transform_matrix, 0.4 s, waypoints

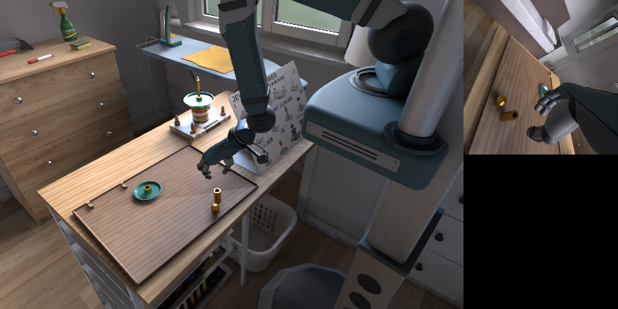R 377 215 938, 25 -17 -95, 55 83 0, 33, tips 15 23 125, 24 71 126, 7 71 125. Base. Camera -139 668 1534, 56 -56 -61, -71 -71 0
matrix: -0.794 0.554 0.249 0.377 0.527 0.832 -0.170 0.215 -0.302 -0.003 -0.953 0.938; gripper: 0.033; thumb: 0.015 0.023 0.125; index: 0.024 0.071 0.126; middle: 0.007 0.071 0.125
base: 0.000 0.000 0.000

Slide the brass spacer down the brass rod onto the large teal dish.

matrix: -0.813 0.525 0.253 0.364 0.502 0.851 -0.153 0.226 -0.296 0.003 -0.955 0.906
